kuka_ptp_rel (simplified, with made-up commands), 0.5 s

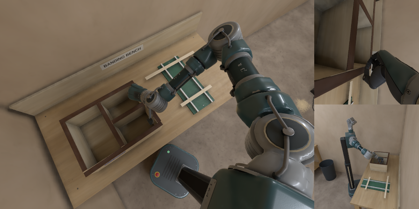R joints 63 61 -107 117 2 -68 55, 482 -267 951, 22 -57 -79, 92 39 -3, 0, tips 17 40 106, 20 50 107, 7 45 64, -10 43 56, -22 42 51. Torso joints 866. Base. Camera 275 -32 1645, 12 -30 -95, -88 -48 4

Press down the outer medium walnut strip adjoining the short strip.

PTP_REL {A1 1.37, A2 -1.60, A3 -0.54, A4 -9.40, A5 1.57, A6 6.86, A7 -0.29}
SET_thumb({thumb_x 0.0, thumb_y -3.1, thumb_z 1.4})
SET_index({index_x -0.4, index_y 2.4, index_z 1.0})
SET_middle({middle_x 0.0, middle_y -0.6, middle_z 2.7})
SET_ring({ring_x 0.1, ring_y -0.7, ring_z 1.4})
SET_little({little_x 0.6, little_y -0.5, little_z 1.5})
